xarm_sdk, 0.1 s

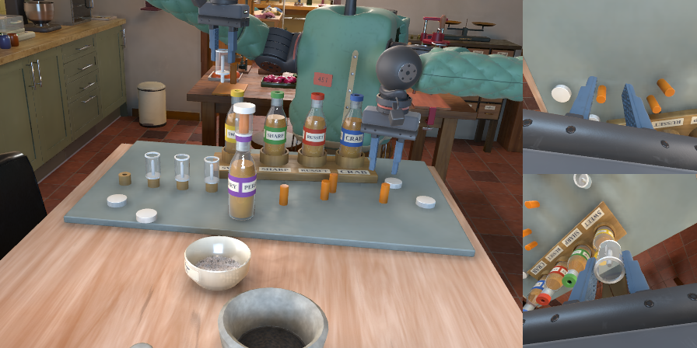R 657 -163 1232, 0 0 -100, -5 -100 0, 34. L 722 252 1055, 0 0 -100, 0 -100 0, 36. Base. Camera 1735 361 1449, -86 -33 -40, -37 93 4
right.set_servo_cartesian([657.1, -163.5, 1232.3, 179.9, -0.1, -2.6])
right.set_gripper_position(261)
left.set_servo_cartesian([722.3, 251.9, 1055.4, -179.9, 0.0, -0.2])
left.set_gripper_position(278)
base.move(0.0, 0.0, 0.0)

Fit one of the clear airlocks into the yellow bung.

right.set_servo_cartesian([632.2, -140.9, 1231.7, 179.8, -0.1, -0.5])
right.set_gripper_position(201)
left.set_servo_cartesian([722.4, 251.8, 1055.8, -179.9, 0.0, -0.2])
